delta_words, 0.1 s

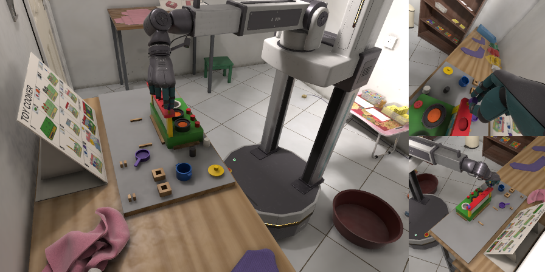R -91 443 733, 0 100 0, 19 0 -98, 10, tips 15 36 122, 23 61 123, 6 60 123, -8 29 64, -17 31 57. Base. Camera 1473, 2 61 79, 100 -4 0

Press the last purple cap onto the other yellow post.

R right 1 down 5 close 10t500516494i499493498m500491496r500500499l500500501 B500500500
